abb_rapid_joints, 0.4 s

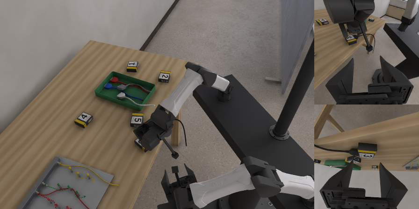R joints 24 45 69 66 135 92, 511 -200 72, 27 -65 -71, 93 38 1, 75. L joints 14 57 59 71 26 97, 485 17 143, -27 -86 -44, -96 18 22, 75. Camera 724 499 1096, -24 -64 -73, -92 39 -4
T_ROB_R: MoveAbsJ [23.6,45.5,69.1,66.4,134.6,92.1], vmax, fine, tool0;
T_ROB_R: g_MoveTo 74.6;
T_ROB_L: MoveAbsJ [14.0,56.8,58.5,71.2,26.4,97.2], vmax, fine, tool0;
T_ROB_L: g_MoveTo 74.7;

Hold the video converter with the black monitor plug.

T_ROB_R: MoveAbsJ [24.2,46.2,69.1,67.0,134.9,92.8], vmax, fine, tool0;
